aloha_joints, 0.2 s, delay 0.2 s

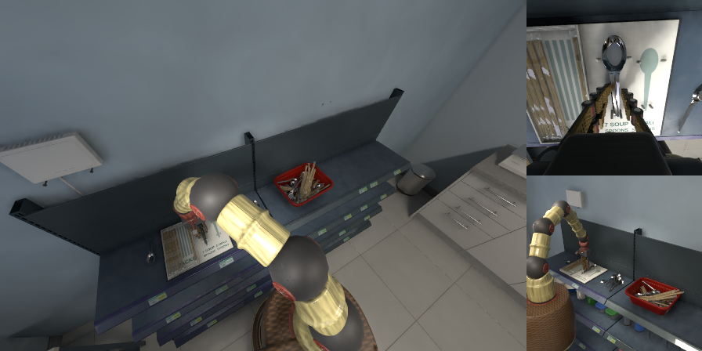R joints -42 36 31 75 -2 37 27, 513 423 42, 1 -2 -100, 28 -96 2, 29. Torso joints 447. Base. Camera 55 181 956, 65 -14 -75, -20 -98 0
[-0.727, 0.629, 0.549, 1.314, -0.027, 0.652, 0.465, 0.22, 0.447, 0.000, 0.000, 0.000]

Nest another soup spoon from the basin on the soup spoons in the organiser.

[-0.718, 0.641, 0.555, 1.309, -0.002, 0.630, 0.443, 0.07, 0.447, 0.000, 0.000, 0.000]
